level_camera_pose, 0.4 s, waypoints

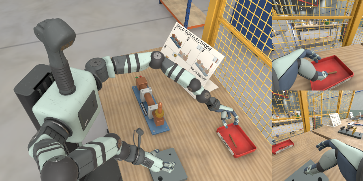R 99 863 437, 56 65 51, 67 0 -74, 70, tips 13 -2 105, 20 80 105, 5 80 105, -9 34 55. L 453 965 665, 27 68 -68, -93 0 -37, 40, tips 13 -13 104, 20 -66 105, 5 -66 105, -8 -34 55. Base. Camera 1909, -1 73 68, 100 2 0
R525716359556565551567500426070t500500500i500500500m500500500r500500500 L613741416527568432407500463040t500500500i500500500m500500500r500500500 B500500500

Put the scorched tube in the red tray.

Rt500499499 L603726421526568432407499463040
